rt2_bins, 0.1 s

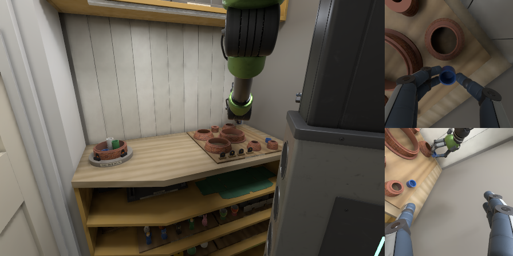R 532 11 1048, 86 38 -35, 42 -12 90, 126, tips 0 -75 146, 12 74 147, -12 74 147. L 762 302 905, 1 0 -100, 99 -16 1, 25, tips 0 21 145, 12 -21 146, -12 -22 147. Base. Camera -436 171 1239, 88 35 -32, 37 -93 0

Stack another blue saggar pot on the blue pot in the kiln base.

0 128 128 128 128 128 128 0 128 128 128 128 128 128 128 128 128 113 141 130 128 129 133 235 128 128 128 128 128 128 128 128 128 128 128 128
